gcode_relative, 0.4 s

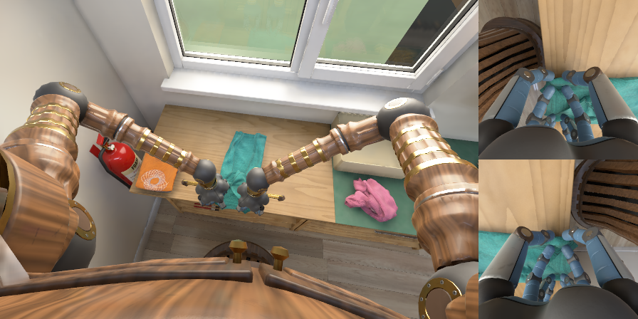R 380 6 860, 1 5 -100, -70 71 3, 29, tips 0 -24 179, 24 0 179, 0 24 179, -24 0 179. L 382 159 860, 0 -6 -100, 71 70 -4, 29, tips 0 24 179, 24 0 179, 0 -24 179, -24 0 179. Base. Camera 100 11 1795, 46 7 -88, 15 -99 0

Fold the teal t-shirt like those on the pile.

T1 G91 G1 X0.6 Y2.2 Z0.2 A0.0 B0.0 C0.0 S11.8
T1 M100 (thumb) 0.0 5.8 0.1
T1 M100 (index) -6.1 0.0 0.4
T1 M100 (middle) 0.4 -6.0 -0.5
T1 M100 (ring) 4.3 -0.1 -0.6
T2 G91 G1 X0.6 Y-3.3 Z0.1 A0.0 B0.0 C0.0 S13.0
T2 M100 (thumb) 0.0 -5.8 0.1
T2 M100 (index) -6.2 0.0 0.3
T2 M100 (middle) 0.1 5.9 0.3
T2 M100 (ring) 4.5 0.1 -0.7
